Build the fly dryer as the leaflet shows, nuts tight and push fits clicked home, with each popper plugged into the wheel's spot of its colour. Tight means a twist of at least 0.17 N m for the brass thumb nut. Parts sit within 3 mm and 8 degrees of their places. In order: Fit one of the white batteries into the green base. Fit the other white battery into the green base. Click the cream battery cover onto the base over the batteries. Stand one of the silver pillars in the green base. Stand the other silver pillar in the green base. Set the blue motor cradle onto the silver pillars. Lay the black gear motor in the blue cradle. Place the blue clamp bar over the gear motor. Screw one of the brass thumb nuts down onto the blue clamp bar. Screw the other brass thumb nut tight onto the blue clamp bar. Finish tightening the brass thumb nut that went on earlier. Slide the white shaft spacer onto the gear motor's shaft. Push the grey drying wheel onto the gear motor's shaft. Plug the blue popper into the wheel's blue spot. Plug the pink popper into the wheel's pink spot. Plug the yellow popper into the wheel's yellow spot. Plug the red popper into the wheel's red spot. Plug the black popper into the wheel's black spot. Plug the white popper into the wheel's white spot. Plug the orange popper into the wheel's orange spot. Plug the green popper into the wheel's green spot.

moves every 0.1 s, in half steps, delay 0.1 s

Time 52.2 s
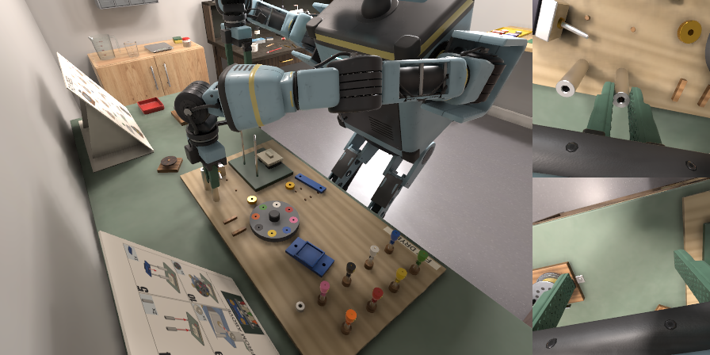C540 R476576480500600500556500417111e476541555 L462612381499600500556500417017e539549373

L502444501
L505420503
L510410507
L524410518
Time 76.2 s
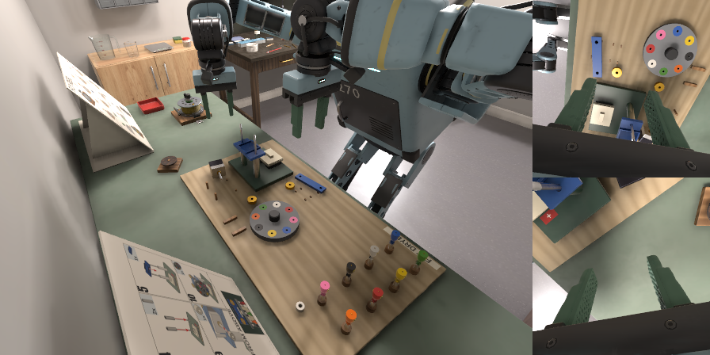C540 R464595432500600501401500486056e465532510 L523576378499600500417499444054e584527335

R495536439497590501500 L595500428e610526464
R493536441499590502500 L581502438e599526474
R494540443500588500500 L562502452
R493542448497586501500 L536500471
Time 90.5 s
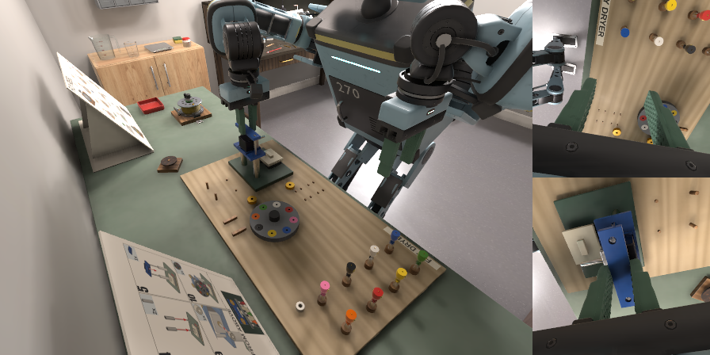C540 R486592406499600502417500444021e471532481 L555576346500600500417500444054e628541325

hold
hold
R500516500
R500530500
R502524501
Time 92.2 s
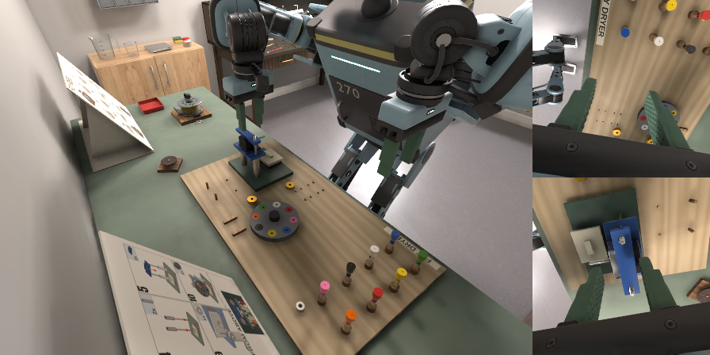C540 R490586404499600502420500439040e473529478 L555576346500600500417500444054e628541325

R560516463498478499500e522502455
R559544465499478497500e520514455
R552568467499474497500
R543586471498472499500
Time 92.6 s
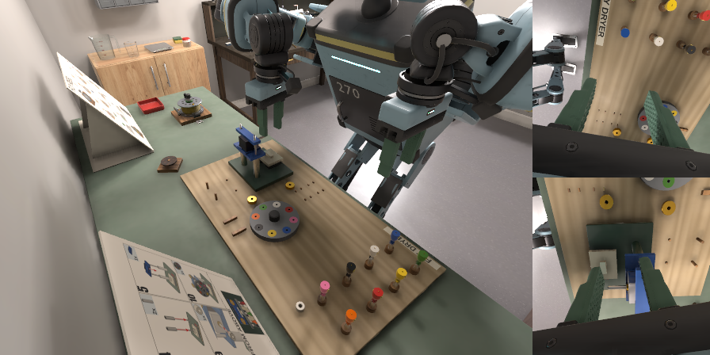C540 R503589397499600502431501427040e478530469 L555576346500600500417500444054e627541325

R537596476498472499500
R532600480498474499500
R524588485498478499500
R518570490498482499500
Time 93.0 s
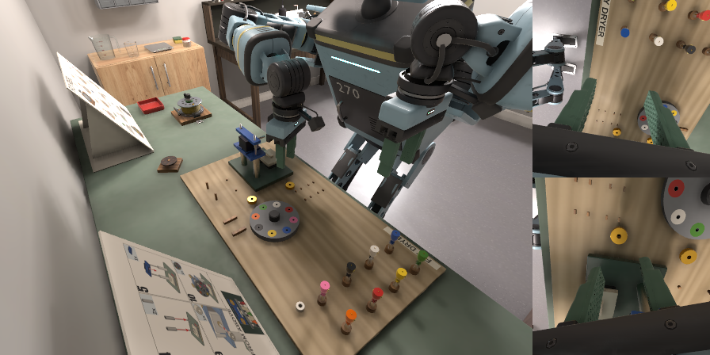C540 R512609391500600501448501415040e479541460 L555576346500600500417500444054e627541325

R511542495497488501500
R504516498
R501502498500500500500
R500500500
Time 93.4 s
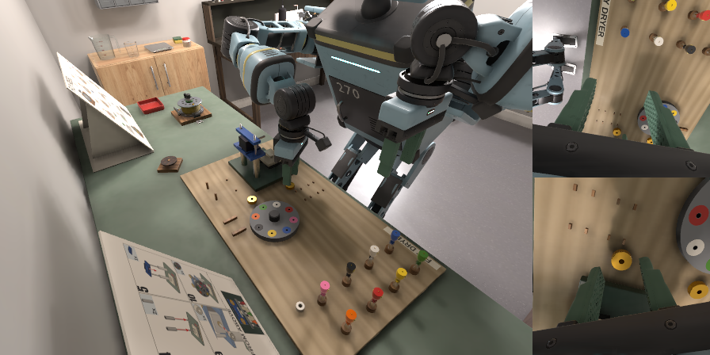C540 R514619390500600500456500410040e480547457 L555576346500600500417500444054e627541325

hold
R500508500
R500524500501500498500
R500536500
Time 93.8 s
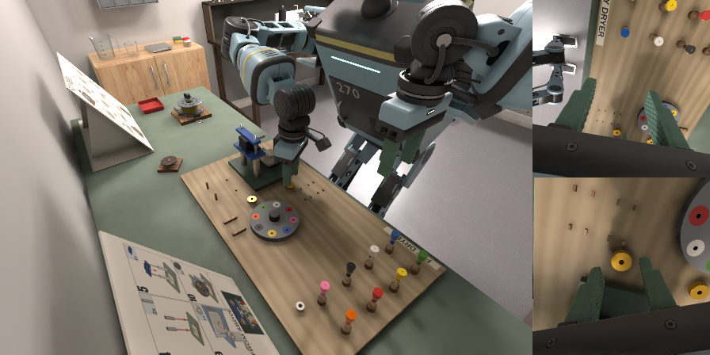C540 R514620390500600500456500410040e480547457 L555576346500600500417500444054e628541325

R500534500
R500524500e502506497
hold
hold
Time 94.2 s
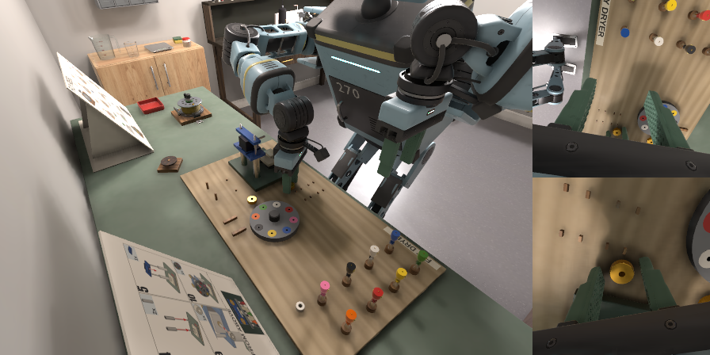C540 R515627390501600501456501410040e480551456 L555576346500600500417500444054e628541325

hold
hold
R500500500500500500460
hold
hold
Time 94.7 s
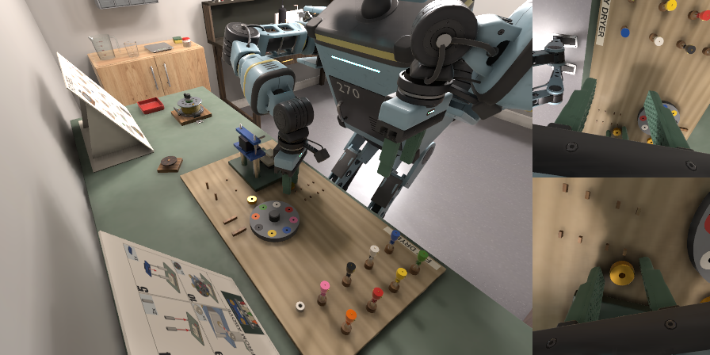C540 R515627390501600500456501410035e480551456 L555576346500600500417500444054e628541325

hold
R499486502500496500500
R496462502500490500500
R493444503500482500500
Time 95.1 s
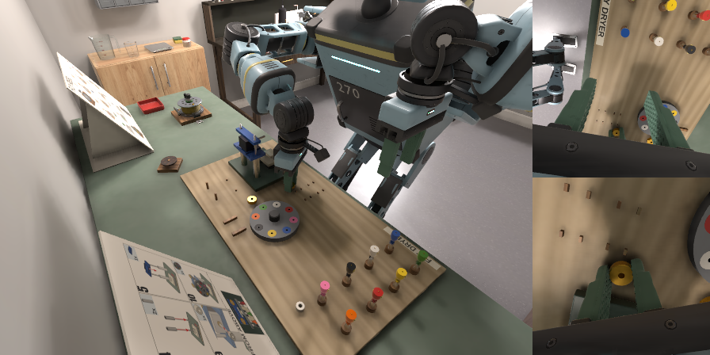C540 R515626390501600501457501410024e480550456 L555576346500600500417500444054e628541325

R491436506500468500500
R486428510500452500500
R482418512500440500500
R479410517500430500500
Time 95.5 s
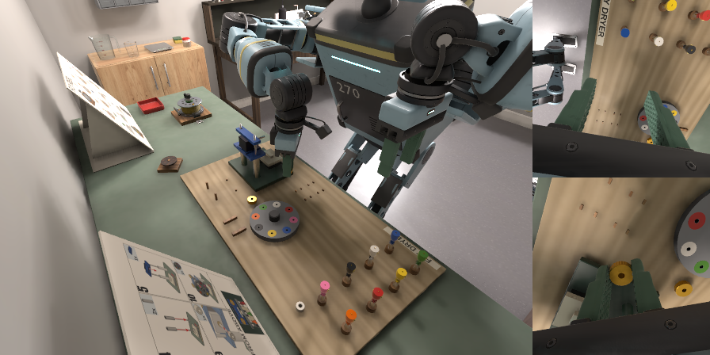C540 R512612391501600500480500402024e479544460 L555576346500600500417500444054e628541325

R472406520502424501500
R465412525502422501500
R459420530503420499500e485472541
R446434539503420499500e480480549
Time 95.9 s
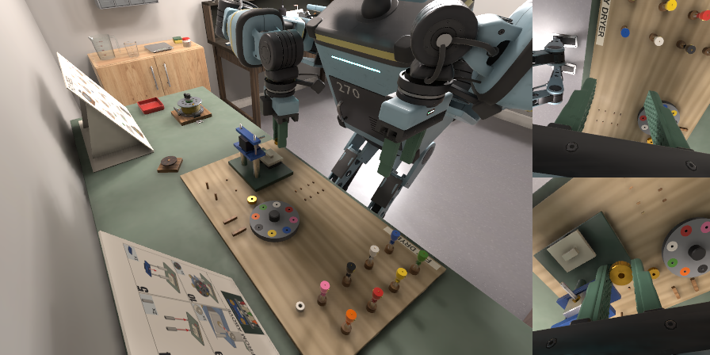C540 R506592395500600500536500407024e476537467 L555576346500600500417499444054e628541325

R432454546500420500500e473494556
R427480550500420500500
R428504551502424501500
R438518543502434501500
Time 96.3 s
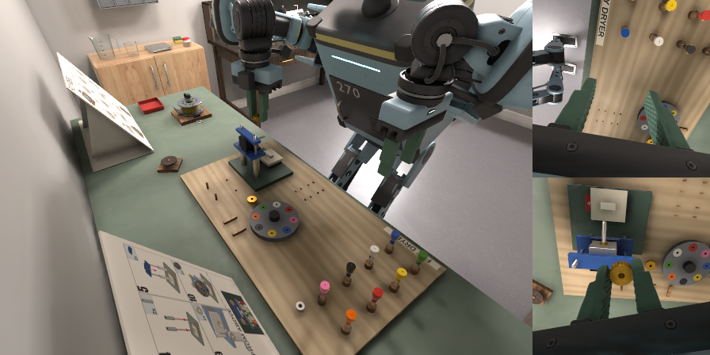C540 R492581405501600499583499444024e470535479 L555576346500600500417499444054e628541325

R454524530502450501500
R474520519502470501500
R490508508500486500500
R499500502500496500500
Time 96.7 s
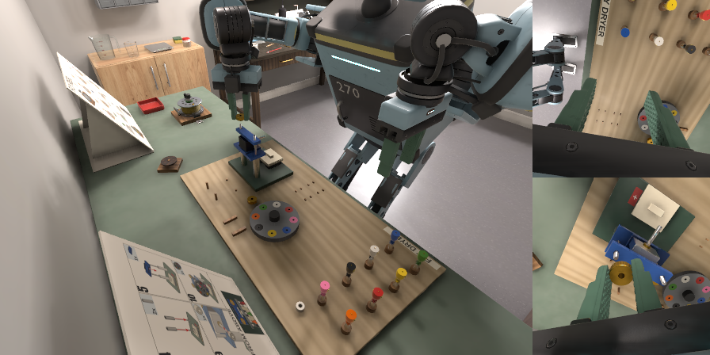C540 R481586412500600500598500480024e466540488 L555576346500600500417500444054e628541325

hold
hold
R500508507
R500516512498502499500
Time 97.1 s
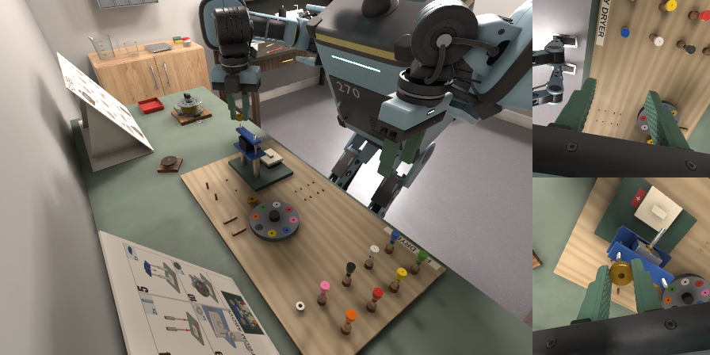C540 R481586413500600500598500482024e466540488 L555576346500600500417500444054e628541325

R499516509
R501510503498500499500
R500506500
R500506500
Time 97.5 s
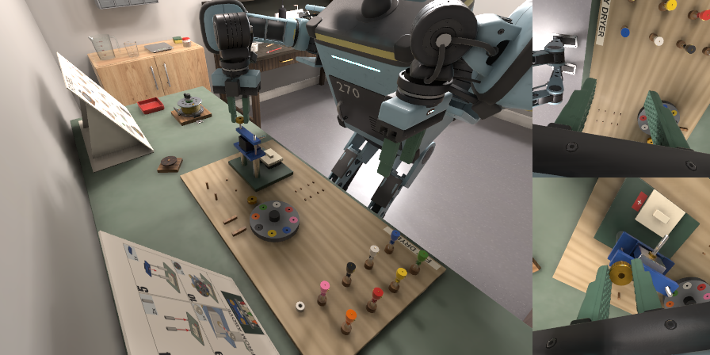C540 R481589414501600499598499481024e465542490 L555576346500600500417500444054e628541325

R500510500
R500512500
R500508500
hold
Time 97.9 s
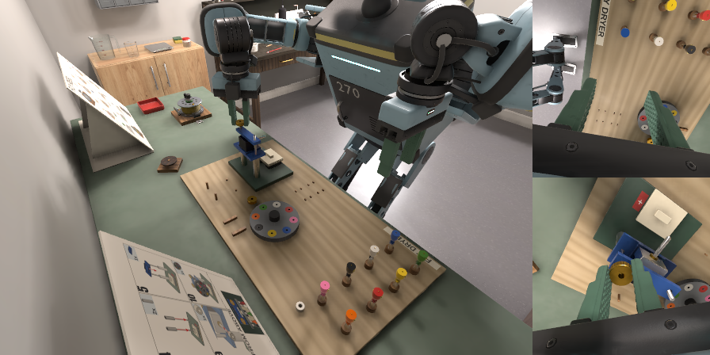C540 R481591414501600499598499481023e464543490 L555576346500600500417500444054e628541325

hold
R500506500
R501510498500508500500
R501508498500548500500e503490499
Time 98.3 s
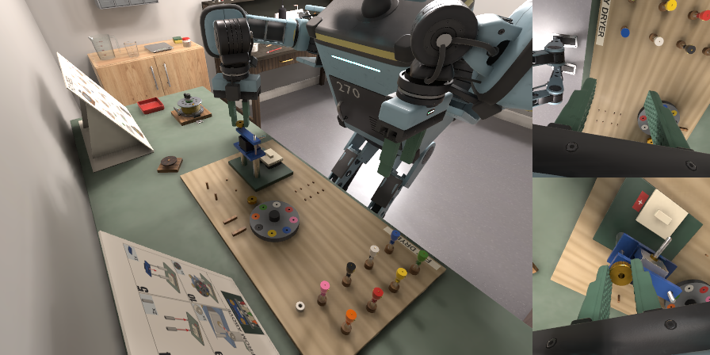C540 R481592414501600499598499480023e464544490 L555576346500600500417500444054e628541325

R500504500500590500500
R500504500500610500500
R500504500499614497500
R500502500498614499500e502486504
